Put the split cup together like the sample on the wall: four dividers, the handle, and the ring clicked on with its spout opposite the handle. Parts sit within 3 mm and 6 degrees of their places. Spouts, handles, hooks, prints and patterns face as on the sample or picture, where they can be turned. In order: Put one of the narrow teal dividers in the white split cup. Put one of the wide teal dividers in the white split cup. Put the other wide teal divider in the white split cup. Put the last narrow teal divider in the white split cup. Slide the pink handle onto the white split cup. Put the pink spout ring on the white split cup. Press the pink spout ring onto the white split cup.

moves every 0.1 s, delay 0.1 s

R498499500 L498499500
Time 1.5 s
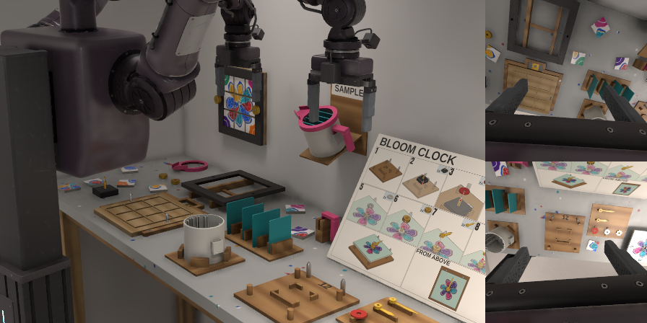C517 R551587578500600500574500433110e491511530 L502595692500600500574500433110e425520691

B497500504
B488500515
B476499530
B464498543
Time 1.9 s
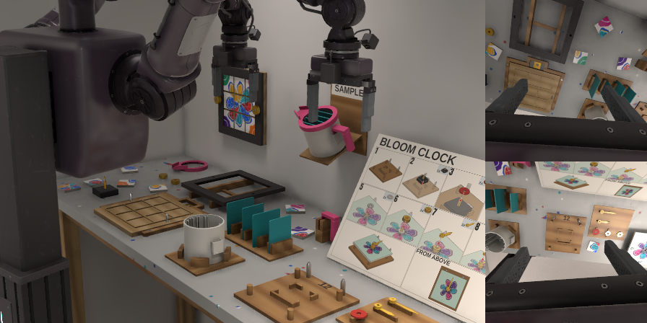C517 R549587582499600500577500436110e491511530 L495596693499600500577500436110e418520688

B455497554
B448496563
B444495570
B442495572
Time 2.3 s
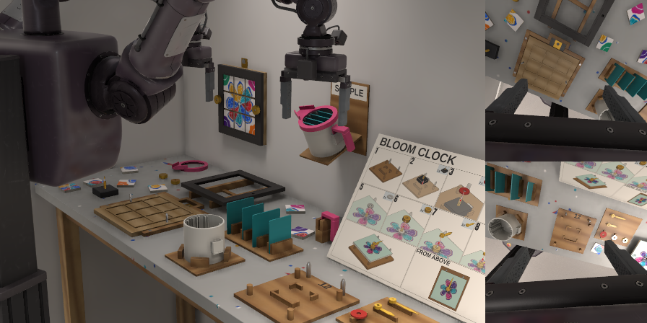C517 R536586588500600500588500452110e489511528 L462595687500600500587500452110e388520669

B443495571
L500501500 B446495567
B451496561
B459497551
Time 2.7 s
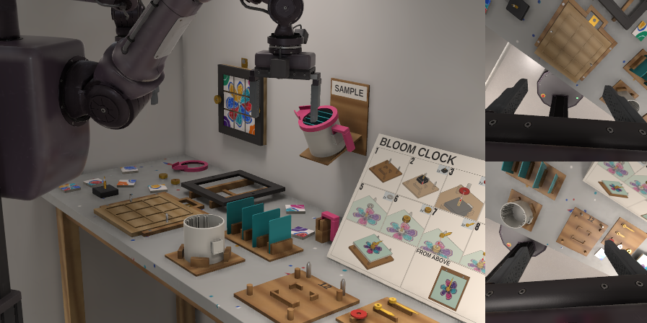C517 R522587594500600500596500471110e489511526 L429595676500600500596500471110e361520643

B469498539
B480499525
B491500511
hold
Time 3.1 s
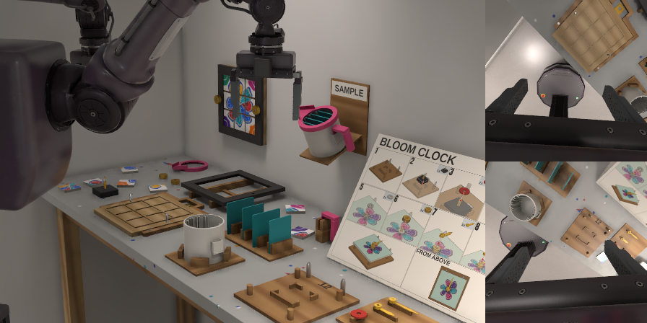C517 R516587595500600500598500479110e489511526 L417595669500600500598500479110e352520631

hold
hold
hold
hold
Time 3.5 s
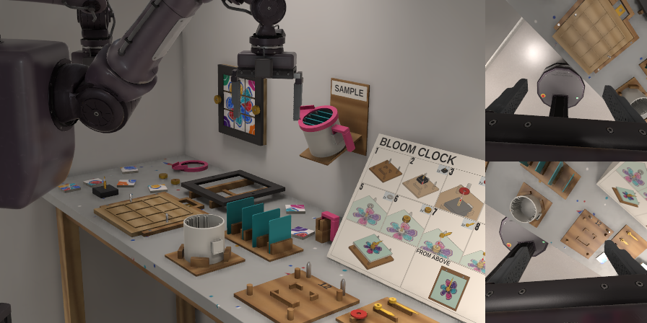C517 R516587597500600500598500479110e489511525 L417596670500600500598500479110e352520631

hold
hold
hold
hold
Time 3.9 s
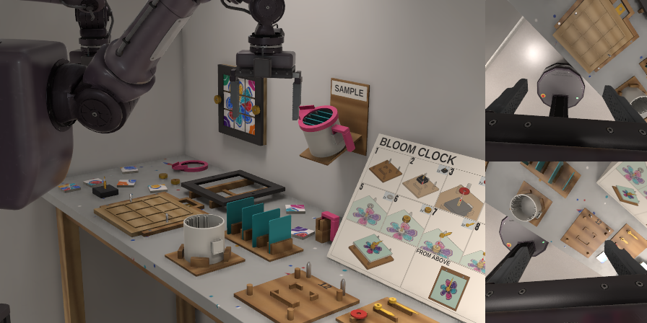C517 R516587596500600500598500479110e489511525 L417595670500600500598500479110e352520631

hold
R498503498e501504502 L498503498e502505500
R498510498e501511502 L498510498e503513500
R498518499e502519503 L498519499e503520501
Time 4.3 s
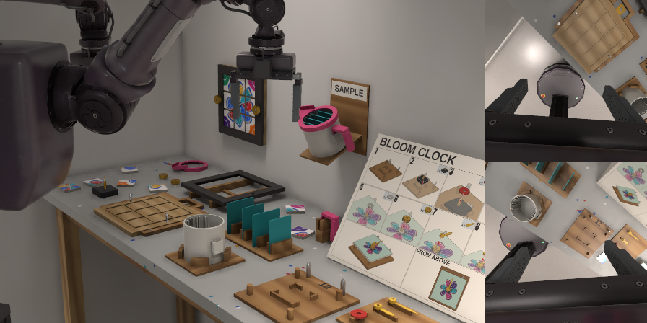C517 R516589596500600500598500479110e489513525 L417598670500600500598500479110e352522631

R499524500e503522503 L499525499e502524502
R499525499e503522502 L499525499e502524502
R499521499e502521502 L499521499e502522501
R498519499e502520502 L498519499e502521500
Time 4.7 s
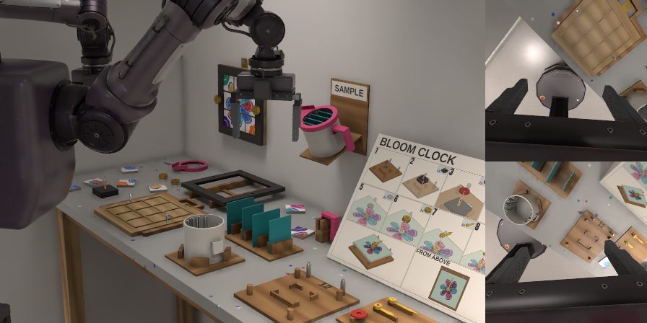C517 R516600596500600500598500479110e490523525 L417609670500600500598500478110e351532632

R498518498e501519503 L498518499e503520499
R499516499e500518503 L498516499e503519498
R499510499e498515504 L499510499e504516497
hold
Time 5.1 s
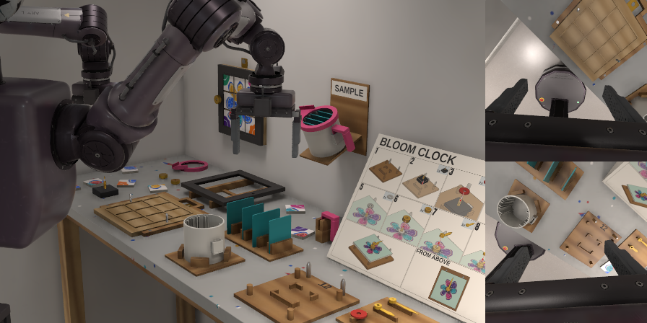C517 R516607596500600500598500479110e489531525 L417615670500600500598500479110e352540631

hold
hold
hold
hold
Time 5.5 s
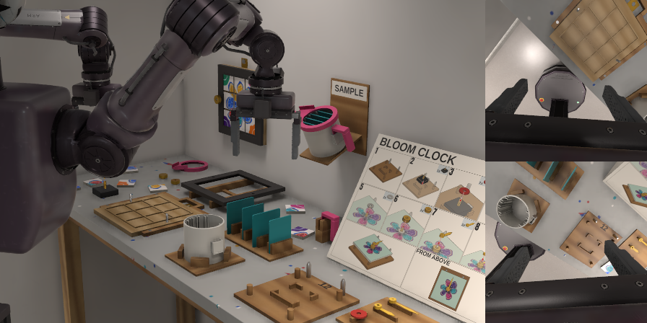C517 R516607596500600500598500479110e489531525 L417615670500600500598500479110e352540631

R501505504500504500460
R503512510500508500460
R506524520500515500460
R510533528500521500460
